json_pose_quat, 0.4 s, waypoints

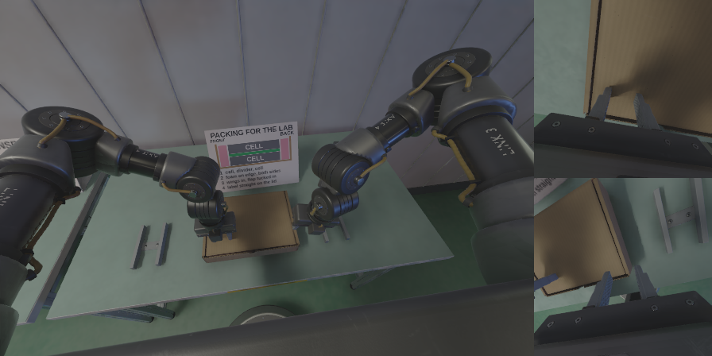R 377 -153 142, 19 14 -97, -11 -98 -16, 40. L 403 103 75, 1 -1 -100, 1 -100 1, 40. Camera 127 -9 706, 62 -8 -78, -13 -99 0
{"right": {"position": [0.377, -0.153, 0.142], "rotation": [0.076, -0.991, 0.061, -0.091], "gripper": 0.040}, "left": {"position": [0.403, 0.103, 0.075], "rotation": [0.003, 1.000, 0.007, 0.004], "gripper": 0.040}}

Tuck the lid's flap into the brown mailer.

{"right": {"position": [0.440, -0.233, 0.141], "rotation": [0.173, -0.966, 0.151, -0.120]}, "left": {"position": [0.402, 0.102, 0.086], "rotation": [0.004, 1.000, 0.007, 0.002]}}
